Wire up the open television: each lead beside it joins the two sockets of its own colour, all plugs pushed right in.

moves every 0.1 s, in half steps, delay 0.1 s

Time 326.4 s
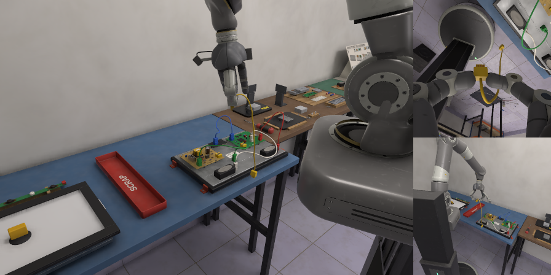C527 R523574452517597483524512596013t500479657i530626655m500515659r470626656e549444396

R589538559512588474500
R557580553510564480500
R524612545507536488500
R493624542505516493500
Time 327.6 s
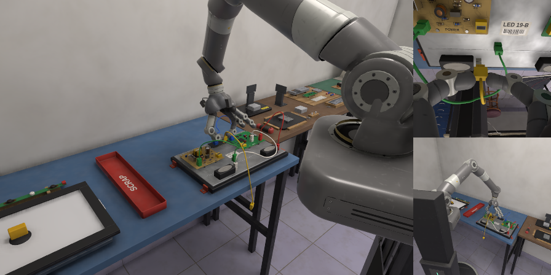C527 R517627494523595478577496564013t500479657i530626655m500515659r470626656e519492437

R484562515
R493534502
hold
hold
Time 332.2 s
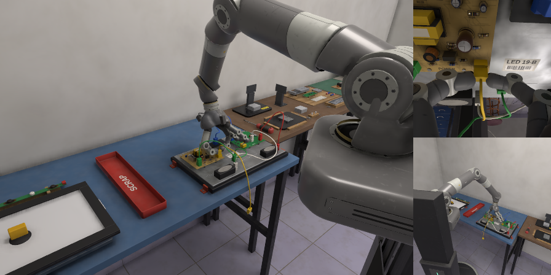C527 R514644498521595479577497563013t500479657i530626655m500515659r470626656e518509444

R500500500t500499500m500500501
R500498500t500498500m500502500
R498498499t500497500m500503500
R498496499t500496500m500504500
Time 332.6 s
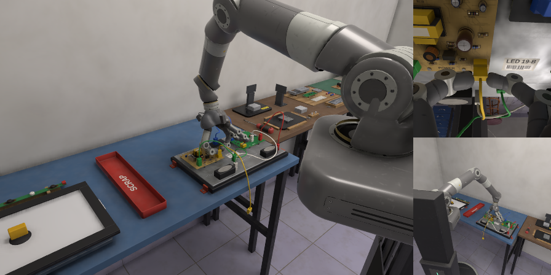C527 R514643498522595479577497564016t500477657i530626655m500516660r470626656e518509444

R500494500t500491500i500499501m500512500r500499501
R500490500t500494500
R499482502m500508500
R497470503t500499501
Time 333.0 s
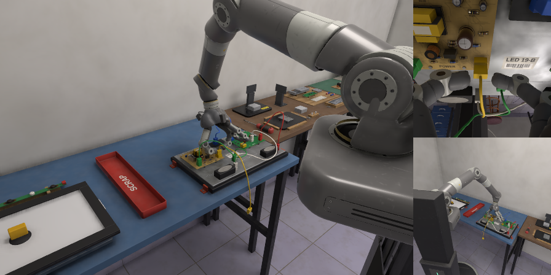C527 R514642498522595479577497564032t500471657i530626656m500526660r470625656e518508444

R497462503
R497458503
R497462501
R497466503
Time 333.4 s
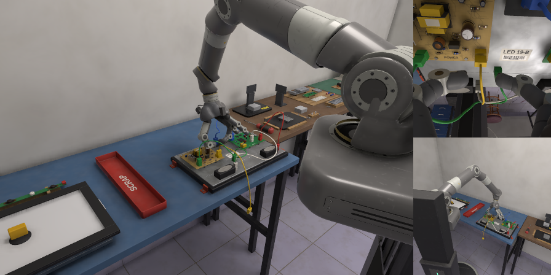C527 R514634499521595479577497564036t500469658i530625656m500528660r470625656e518503442

R499480502
hold
hold
hold
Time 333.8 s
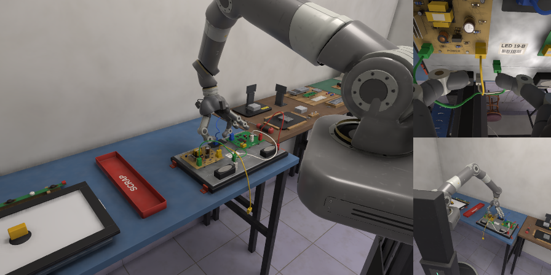C527 R513630499522595479577497564036t500469658i530625656m500528660r470625656e519500441

R501480498498480506500
R503456497493456512500
R507434494489434517500
R508426490488418521500
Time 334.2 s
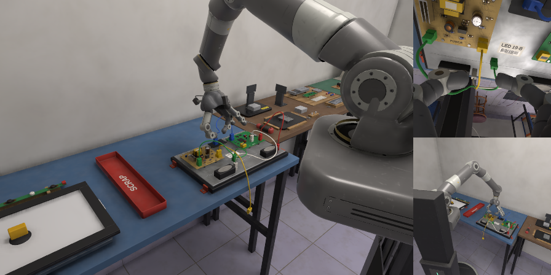C527 R514623499520596480561503579036t500469658i530625656m500528660r470625656e521495440

R513430483489412524500
R522442474490410522500
R533460463489410519500
R541478453489410517500
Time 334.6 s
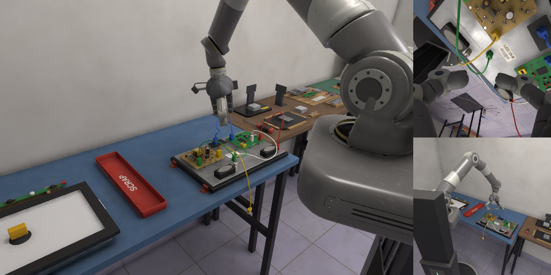C527 R517609494515598486495515599036t500469658i530625656m500528660r470625656e533477437

R549494444492410516500
R555504437494408517500
R559510434494408517500
R559510434494410515500
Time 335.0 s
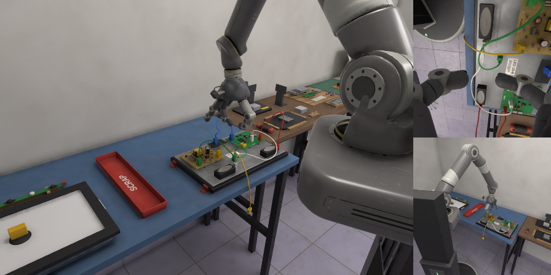C527 R528608482511599490430515570036t500469658i530625656m500529660r470625656e546464433

R557510434497410514500
R557510434498408512500
R559512434500408511500
R558520436502408511500
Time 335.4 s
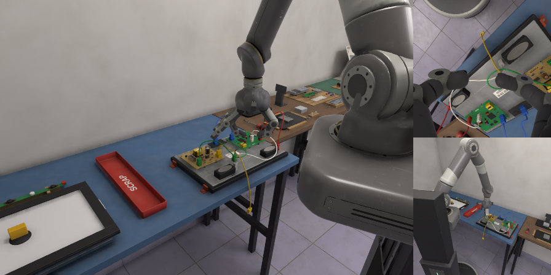C527 R541611467506600495400506506036t500469658i530625656m500529660r470625656e560457429

R558536436504408512500
R554556441506412513500
R540578455508432512500
R525594469510452514500
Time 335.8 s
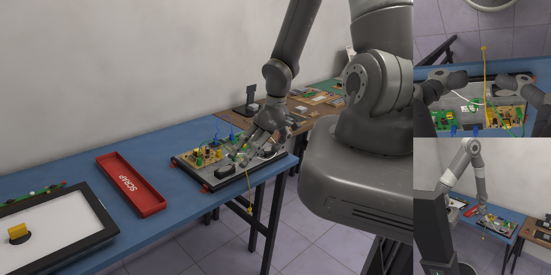C527 R552621453498600501418499442036t500469658i530625656m500529660r470625656e570455430

R511600483510472514500
R503602497510490512500
R500604506510498512500
R499608508510500514500e468624574
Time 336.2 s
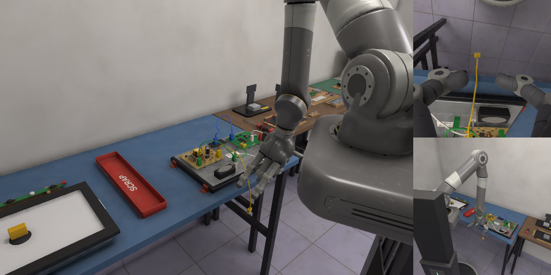C527 R554643450487599506431495428036t500469658i530625656m500529660r470625656e559473446

R499604508510500514500e502624569
R500586506508502512500e512604554
R498564506505502508500e508576535
R499534504e506542517
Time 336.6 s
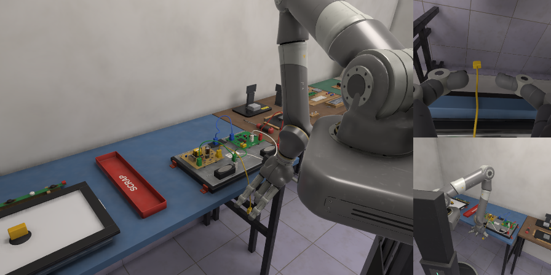C527 R554664451478597511432493427036t500469658i530625656m500529660r470625656e556498460

R501510503e507514505
R499500502502500501500
hold
hold
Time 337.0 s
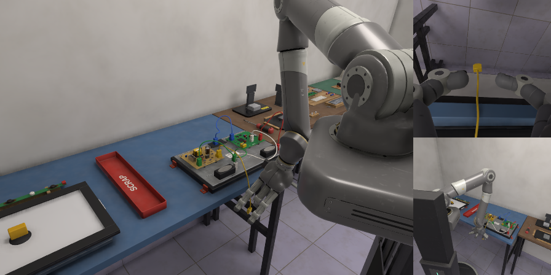C527 R553666452476596513432493427036t500469658i530625656m500529660r470625656e558504463

R493530512509494505500
R487560523517488513500
R486568525518486515500
R490558522517488513500
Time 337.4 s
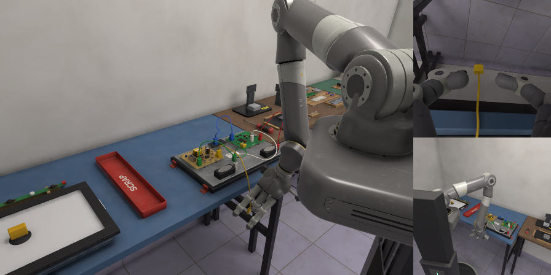C527 R551675455470594518437495423036t500469658i530625656m500529660r470625656e558512465

R494534511510494508500
R499510504
R499500502502500501500
hold
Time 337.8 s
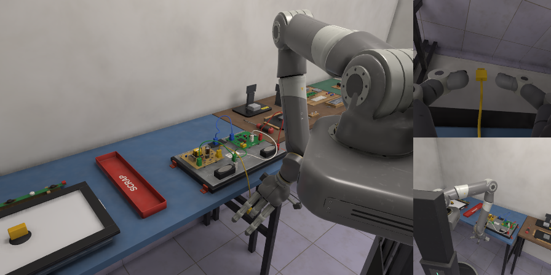C527 R550681458465591522440497420036t500469658i530625656m500529660r470625656e560524467

hold
R486512508498498499500e500508500
R472524517497496501500e494516500
R466524522e484514498
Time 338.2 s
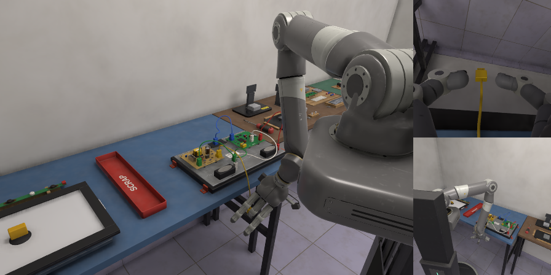C527 R548683459464591522441496419036t500469658i530625656m500529660r470625656e560524467

R467516520e480506497
R481508512e488504498
hold
hold
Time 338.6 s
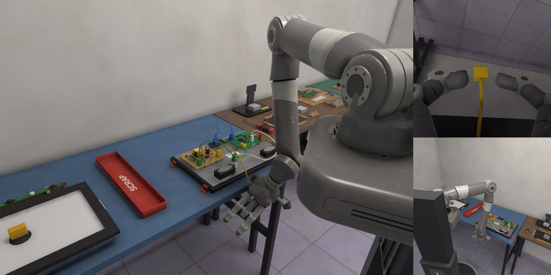C527 R543686462464591521442496419036t500469658i530625656m500529660r470625656e557527467

R500500500
Rt500506500m500496501
R500500500500498500500
R502500501t500506500m500495501
Rm500495500
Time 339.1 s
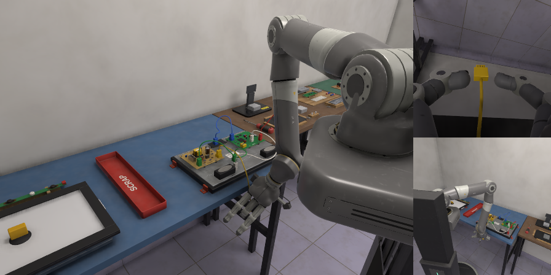C527 R543686462464591521442496419030t500473658i530625656m500526660r470625656e557527467

Rt500502500m500494500
Rt500502500m500494500
Rt500503500m500495500
Rt500504500m500494500
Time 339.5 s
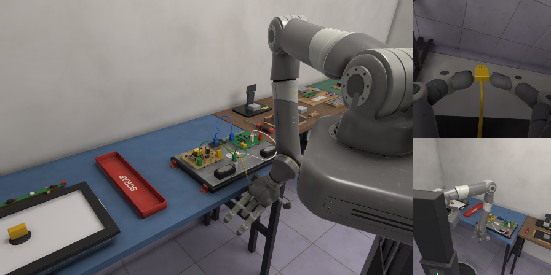C527 R543686462464591521442496418021t500476658i530625656m500520661r470625656e557527467

Rt500504499m500494499
Rt500506496i500496503m500488493r500497503
Rt500514491i500493506m500477484r500493506
Rt500519487i500493506m500469476r500493506
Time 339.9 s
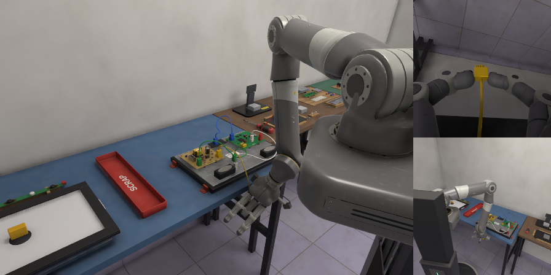C527 R543686462464591521442496418015t500478658i530624657m500517661r470625657e557527467

Ri500492506m500470479r500492506
Rt500520489i500492506m500469480r500492506
Rt500519489i500492506r500492506
Ri500492505m500469479r500492505
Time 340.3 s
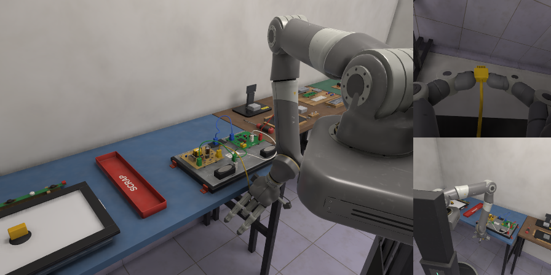C527 R543686462464591521442496418013t500479657i530615664m500516659r470616664e557527467

Ri500492505r500492505
Ri500508494r500509493
Ri500516489r500517487
hold
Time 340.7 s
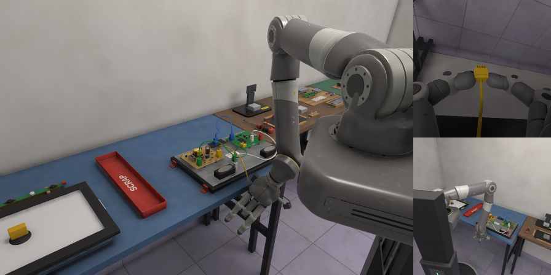C527 R543686462464591521442496418013t500479657i530608669m500516659r470609669e557527467

Ri500511491r500510492
hold
hold
hold
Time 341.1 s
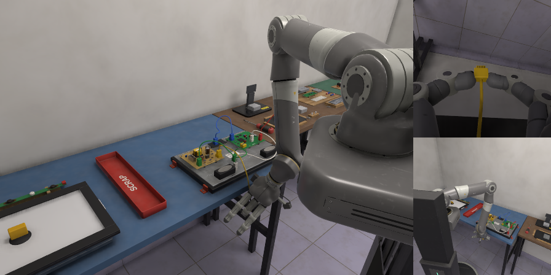C527 R543686462464591521442496418013t500479657i530625657m500516659r470626656e557527467

hold
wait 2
R513474483492510486500
R525446469484520475500
R523416468483520470500e431388457
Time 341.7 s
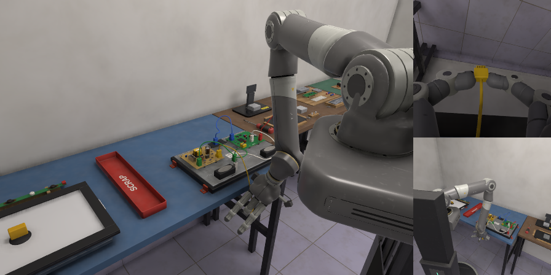C527 R545682460471594519438496422013t500479657i530626655m500516659r470626656e555524466

R519394473485516473500e442370444
R512384485487510478500e477360442
R505382493489504485500e515364444
R500380500489500489500
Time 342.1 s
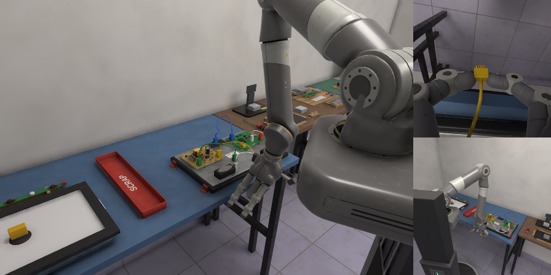C527 R549659455489599511430500428013t500479657i530626655m500516659r470626656e545497456

R499380502489500489500
R499380508489500489500
R498380529492502493500
R495390560497504497500
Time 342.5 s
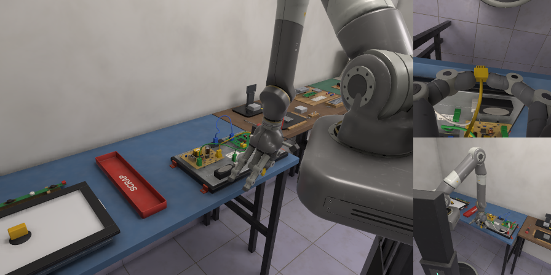C527 R549633456496600504430500429013t500479657i530626655m500516659r470626656e557469442

R491418593501504503500
R486448617505506508500
R485468631510508512500
R486478634511508515500
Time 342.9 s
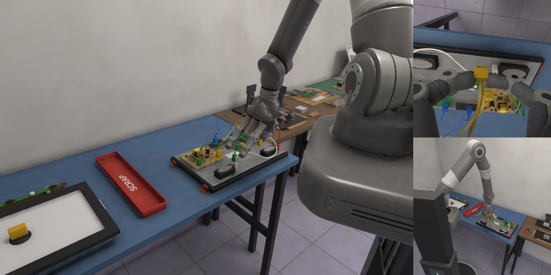C527 R546617478493599507427499431013t500479657i530626655m500516659r470626656e576460436

R486480634511506515500
R485488631514506514500
R481514625512506513500e517554547
R478544609510506512500
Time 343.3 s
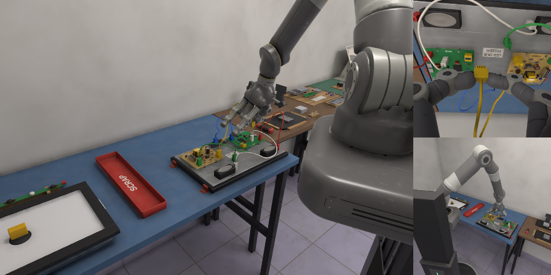C527 R543614507483597516424498435013t500479657i530626655m500516659r470626656e587467443

R479584573
R483606534
R488594510
R495566502
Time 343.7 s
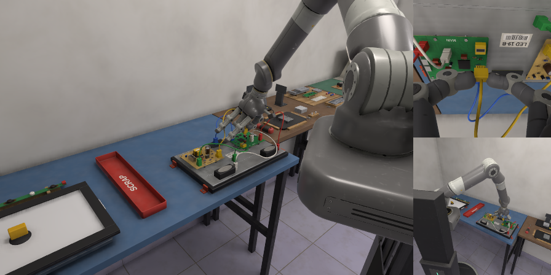C527 R539633521480596519423496437013t500479657i530626655m500516659r470626656e586485457

R501532498
hold
R499500497502500501500
hold
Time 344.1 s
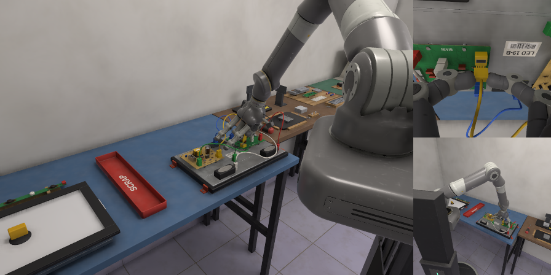C527 R539639521479596520423496436013t500479657i530626655m500516659r470626656e584491460

hold
R504504495504500501500
R507510492507502503500
R503512497
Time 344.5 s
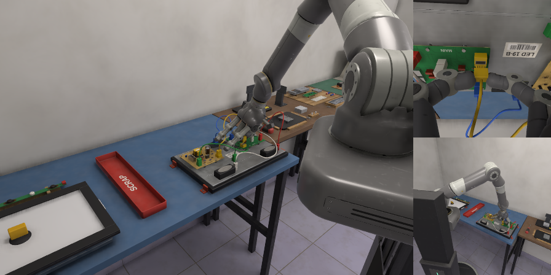C527 R540640521479595522423497437013t500479657i530626655m500516659r470626656e584491460

R499510504
R493510506
R494508504
R497506503
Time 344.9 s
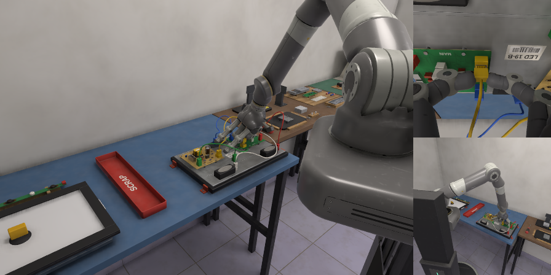C527 R539642521478595523422498437013t500479657i530626655m500516659r470626656e583493461

R497506501
R499508497
R500508496
R501510498
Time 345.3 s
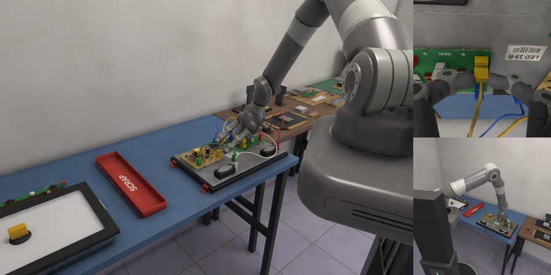C527 R539642521478595524422498437013t500479657i530626655m500516659r470626656e582493461

R503510499500500500500
R501512498
R501514498
R501514496
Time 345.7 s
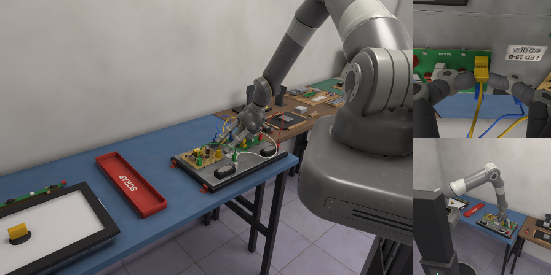C527 R539642521478595524422498437013t500480657i530626655m500516659r470626656e582493461

R501516496
hold
hold
hold
hold
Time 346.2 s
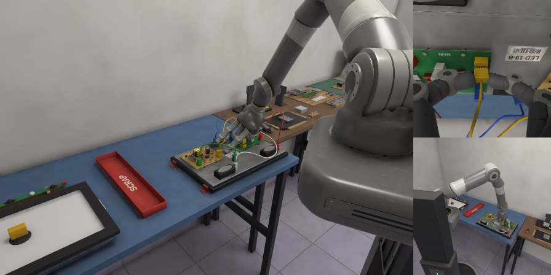C527 R539643521478595524422498437013t500480657i530626655m500516659r470626656e582493461

hold
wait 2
R501516498
R501518496
R501520496
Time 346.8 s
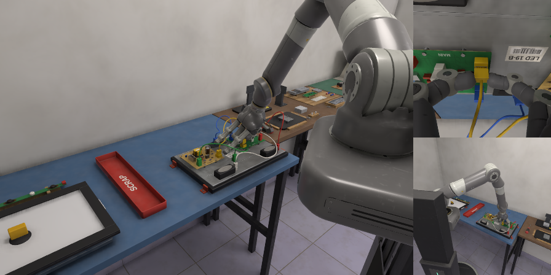C527 R539643521478595524422498437013t500480657i530626655m500516659r470626656e582494461

R501524496
R501524496
R501526496
hold
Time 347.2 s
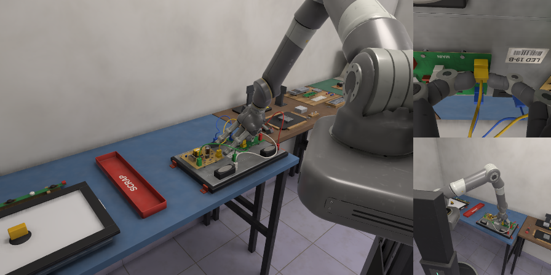C527 R539644521478595524422498437013t500479656i530626655m500516658r470626656e581494461

hold
hold
R501522496
R501524496
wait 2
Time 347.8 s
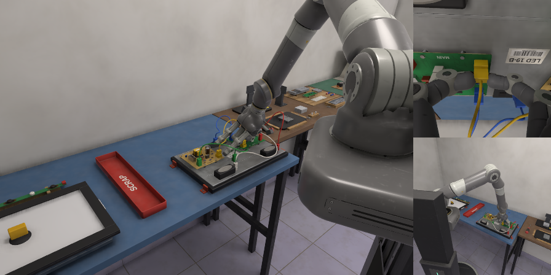C527 R539644521478594524422498437014t500479656i530626655m500516658r470626656e582495462

R500510496t500493502i500498502m500511502r500499501
R500500496t500491502m500513502
R499498497t500490502m500515502
R499496497t500492502m500509502
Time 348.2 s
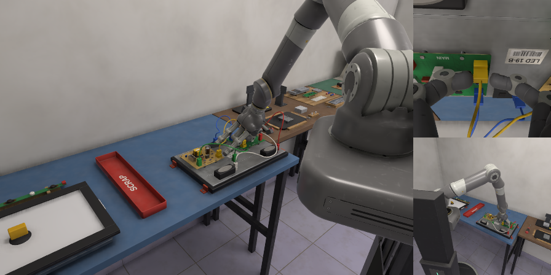C527 R539644521478595524422498437026t500474657i530625657m500524659r470625656e582494461

R501494498t500498501m500500501
Rt500502500m500497500
R501496498
R501492498
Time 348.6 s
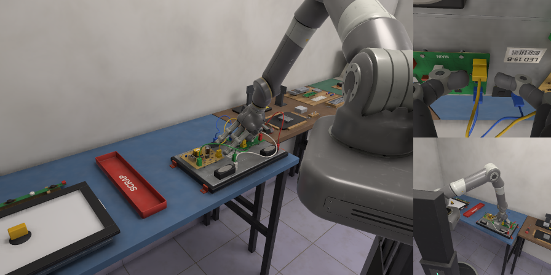C527 R539643521478595524422498437033t500471658i530625657m500527660r470625657e581493461

R504480495m500499500
R507470494
R509464493
R509462488
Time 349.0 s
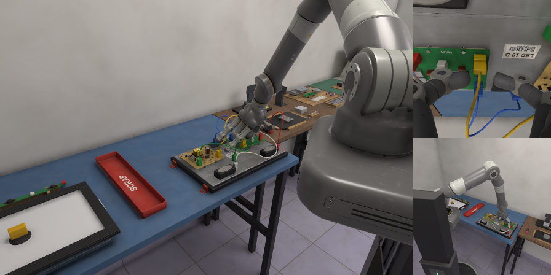C527 R540638520478595524422498437030t500472658i530625657m500526660r470625657e583490459

R508462490
R507468492
R504482495
hold
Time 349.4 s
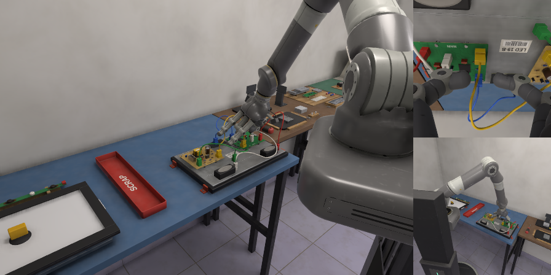C527 R542631518478595524422498437030t500472658i530625657m500526660r470625657e585483455

hold
hold
hold
R500472500497500497500t500491500m500509500
R500440500494500493500t500488506m500517512
